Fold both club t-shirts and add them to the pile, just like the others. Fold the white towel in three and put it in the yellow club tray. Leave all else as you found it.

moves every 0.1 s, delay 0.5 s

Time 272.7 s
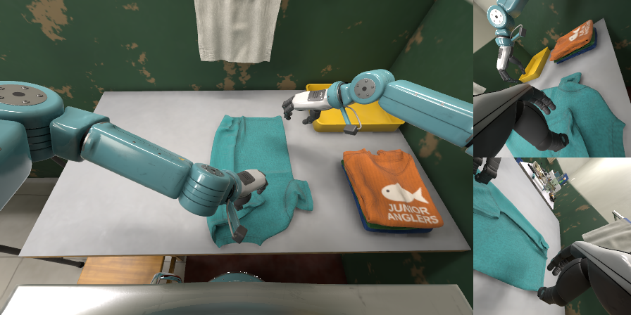C555 R547615365500595530407489534036t515521624i521572625m504572625e609559286 L509625303500600502429501430054t515487624i521418625m504417626e423555303 E500556

R499495509 L487492529502496500500t500493499i500505499e489489499
R498496509 L487493531502496499500t500499500i500502500e491489499
R498496509 L488493531502496500500t500498500i500502500e492491499
R498495509 L489493531502495500500t500491499i500507500m500504499e494492499
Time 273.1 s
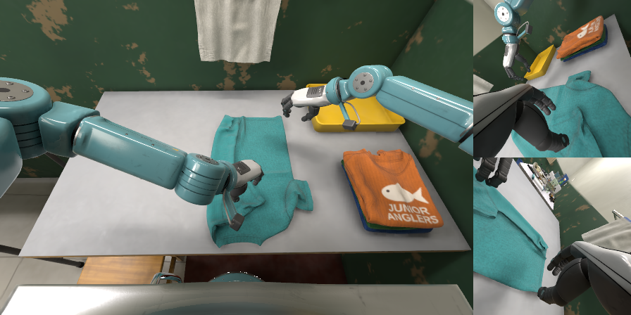C556 R546614367500596529406489534036t515521624i521572625m504572625e607559288 L506622310500600504433503426052t515486624i521420625m504420625e420553303 E500556

R498496508 L490493530502495500500t500497500i500504500m500505500
R498495508 L491493530502496500500t500498500i500504500m500505500
R498496508 L493494529502496499500t500500501i500502500m500504500
R498496508 L494493528502496499500t500497500m500501500
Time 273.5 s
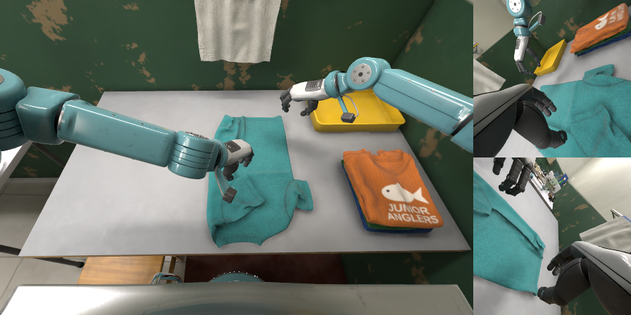C556 R546612371500596529406489533036t515521624i521572625m504572625e604559290 L501619323500600506437505422041t515480624i521425625m504423625e415547302 E500556

R499496508 L495493527502497500500t501490498i500506499m500502499
R499495508 L495494527502498500500t499500500i500499500m500501500e504493502
R499496509 L496494527502498499500t500495499i500503500m500502500
R498496509 L496494527501497499500t499502501i500500501m500501501
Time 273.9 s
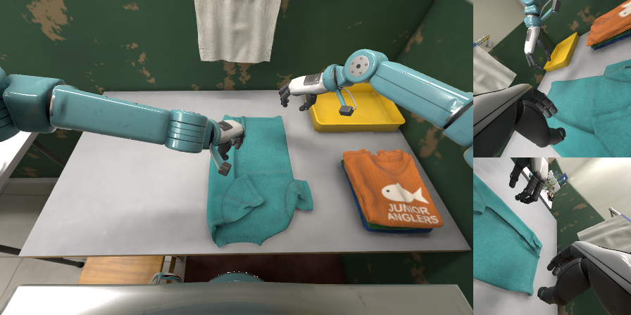C555 R545610375500596529406489534036t515521624i521572625m504572625e601558293 L496616336500600509442507419032t515476624i521429625m504428625e413544302 E500556

R498496508 L496494528502497500500t500500501i500503501m500504501
R499495508 L497494528502498500500t500498500i500501500m500501500
R498496507 L497495528502498500500t501490498i500506498m500504499
R498496507 L497495528502497500500t500499500i500502500m500501500e511496504
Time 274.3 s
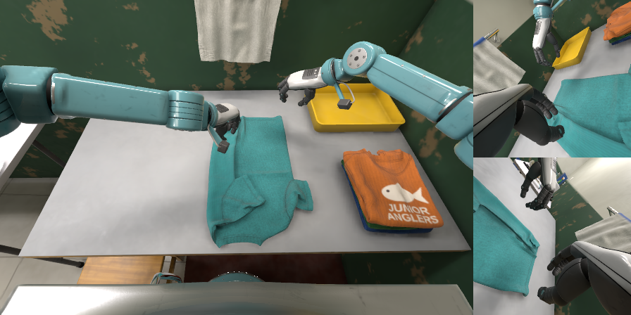C556 R544609378499596529406489533036t515521624i521572625m504572625e598557295 L494613348500599512446510416023t516470623i521433625m504430625e414542303 E500556

R499496508 L497495528502497499500t500497499i500504499m500503499e512496504
R499495508 L498495529502498499500t499503501i500499501m500501500
R499496507 L498496529502498500500t499500500i500501500
R498497507 L500496527502498500500t500494498i500504499m500502499
